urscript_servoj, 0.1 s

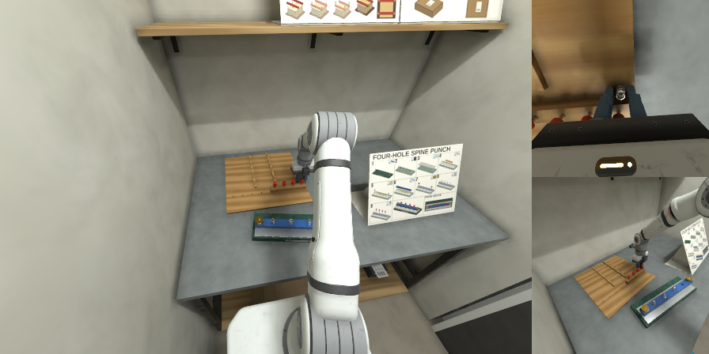R joints 15 47 84 0 49 165, 662 -158 30, 0 0 -100, 0 -100 0, 22. Torso joints 434. Base. Camera 6 136 692, 73 -13 -67, -17 -98 0
servoj([0.2564, 0.8245, 1.4620, -0.0026, 0.8593, 2.8847])
rq_move(203)
set_torso([0.434])
set_base([0.000, 0.000, 0.0000])

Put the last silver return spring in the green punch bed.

servoj([0.2563, 0.8266, 1.4595, -0.0026, 0.8597, 2.8848])
rq_move(231)
